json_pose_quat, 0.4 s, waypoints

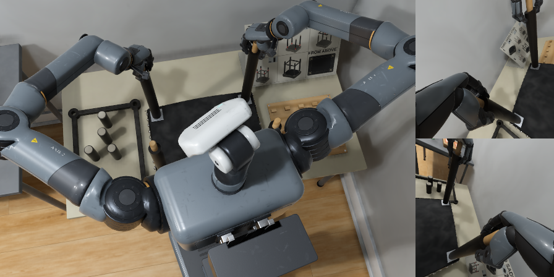R 486 -293 463, -10 -6 -99, 85 51 -12, 30, tips 18 24 123, 26 72 125, 6 69 125, -14 64 121. L 550 70 462, -7 6 -100, -75 66 9, 30, tips 17 -23 123, 25 -68 125, 6 -71 125, -14 -63 121. Base. Camera -111 105 1550, 32 -12 -94, -36 -93 0
{"right": {"position": [0.486, -0.293, 0.463], "rotation": [0.027, -0.490, -0.870, 0.051], "gripper": 0.030, "thumb": [0.018, 0.024, 0.123], "index": [0.026, 0.072, 0.125], "middle": [0.006, 0.069, 0.125], "ring": [-0.014, 0.064, 0.121]}, "left": {"position": [0.550, 0.070, 0.462], "rotation": [0.021, 0.413, -0.910, -0.042], "gripper": 0.030, "thumb": [0.017, -0.023, 0.123], "index": [0.025, -0.068, 0.125], "middle": [0.006, -0.071, 0.125], "ring": [-0.014, -0.063, 0.121]}, "base": [0.000, 0.000, 0.000]}

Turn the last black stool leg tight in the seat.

{"right": {"position": [0.484, -0.291, 0.463], "rotation": [0.021, -0.301, -0.952, 0.053], "gripper": 0.036, "thumb": [0.019, 0.020, 0.123], "index": [0.026, 0.075, 0.125], "middle": [0.006, 0.072, 0.125], "ring": [-0.014, 0.067, 0.121]}, "left": {"position": [0.550, 0.072, 0.464], "rotation": [0.031, 0.590, -0.806, -0.036], "gripper": 0.036, "thumb": [0.018, -0.020, 0.123], "index": [0.026, -0.071, 0.125], "middle": [0.006, -0.074, 0.125], "ring": [-0.014, -0.066, 0.121]}}
